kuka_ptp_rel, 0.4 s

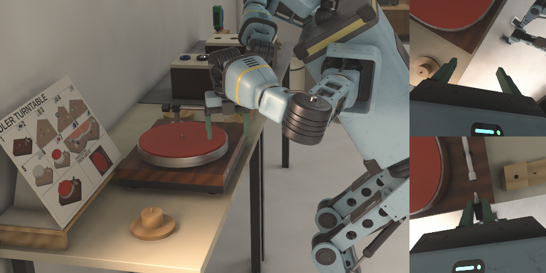R joints 148 7 -109 120 86 -71 112, 406 16 144, 34 -1 -94, 0 -100 1, 19. L joints 126 83 -78 128 104 -97 -24, 377 359 202, 2 -10 -99, -95 -31 1, 90. Torso joints 336. Base. Camera 49 1899 856, 23 -89 -39, -97 -23 -5

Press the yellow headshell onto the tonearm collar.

R: PTP_REL {A1 -0.26, A2 0.03, A3 -0.10, A4 -0.74, A5 -0.03, A6 -0.02, A7 -0.47}
R: GRIP(1.4)
